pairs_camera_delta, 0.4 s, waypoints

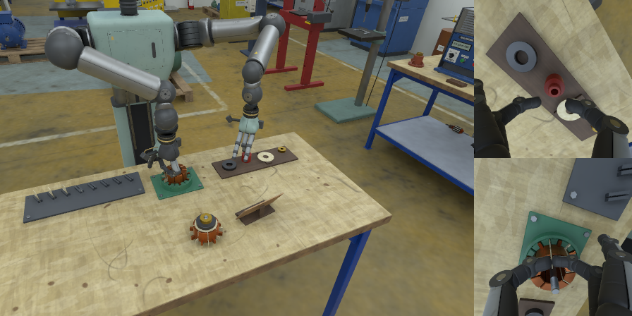R -249 54 1129, -11 78 62, -73 -49 48, 0, tips 0 -11 128, 23 78 145, 0 6 131, -23 89 140. L 44 -43 1274, -5 82 57, 33 -52 79, 34, tips 0 27 129, 23 -103 129, 0 -25 131, -23 -103 129. Base. Camera 771, 5 -82 -57

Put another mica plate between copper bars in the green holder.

R: position x=+0 y=-8 z=-5 rotation rx=+0.0 ry=+0.3 rz=+0.3 grip=+8 thumb thumb_x=+0 thumb_y=-6 thumb_z=+0 index index_x=+0 index_y=+2 index_z=-1 middle middle_x=+0 middle_y=+7 middle_z=-1 ring ring_x=+0 ring_y=+1 ring_z=+0 | L: position x=+0 y=+0 z=+0 grip=-1 thumb thumb_x=+0 thumb_y=+0 thumb_z=-1 index index_x=+0 index_y=+0 index_z=+0 middle middle_x=+0 middle_y=+0 middle_z=+0 ring ring_x=+0 ring_y=+0 ring_z=+0 | base forward=+0 left=+0 turn_left=+0.0
